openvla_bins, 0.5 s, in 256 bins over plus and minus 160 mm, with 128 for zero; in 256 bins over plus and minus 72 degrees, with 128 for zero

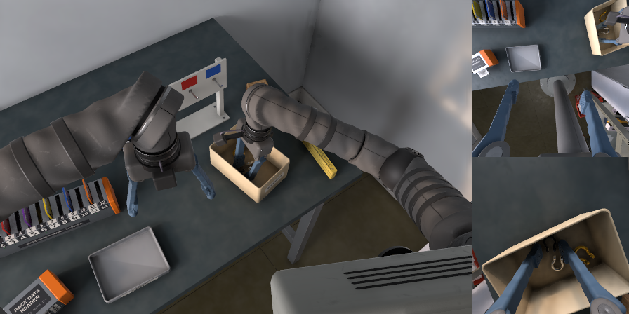R 22 34 1099, -16 59 79, -50 -74 45, 34. L -115 73 741, -1 53 85, 97 -21 14, 124. Camera 977, 1 -53 -85

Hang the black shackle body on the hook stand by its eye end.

127 131 133 128 128 128 26 128 128 128 128 128 128 255
